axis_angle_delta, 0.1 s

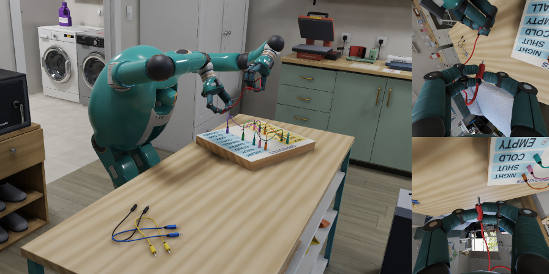R 501 -107 213, 60 -20 -77, 35 94 2, 4, tips 0 -12 129, 12 9 130, -12 9 130. L 579 -35 315, -7 -73 -67, 31 63 -72, 3, tips 0 12 129, 12 -10 132, -12 -5 131. Base. Camera 1202 -1532 705, -45 82 -35, 87 50 6

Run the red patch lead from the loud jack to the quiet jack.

right position: 1.4 2.7 -3.0; rotation: -0.98 -0.16 -0.11 1.7; gripper: 0.0; thumb: 0.0 1.3 -0.8; index: 0.0 -1.2 -0.7; middle: 0.0 -1.3 -0.8
left position: 0.0 0.0 0.1; rotation: -0.64 -0.73 0.25 0.1; gripper: 0.0; thumb: 0.0 -0.5 -0.3; index: 0.0 1.0 -0.6; middle: 0.0 0.1 -0.1
base: 0.0 0.0 0.0
